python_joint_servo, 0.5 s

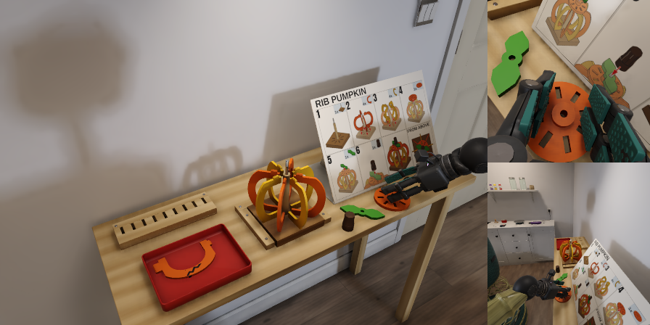R joints 122 84 58 130 76 42 22, 664 -341 43, 64 37 -67, 49 -87 -1, 43. Torso joints 440. Camera 194 457 730, 69 -44 -58, -56 -83 -3
arm.servo_j([2.124, 1.475, 1.018, 2.266, 1.334, 0.741, 0.391])
arm.gripper.move(0.043)
torso.move(0.440)

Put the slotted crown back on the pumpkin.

arm.servo_j([2.124, 1.474, 1.017, 2.266, 1.328, 0.740, 0.399])
arm.gripper.move(0.001)
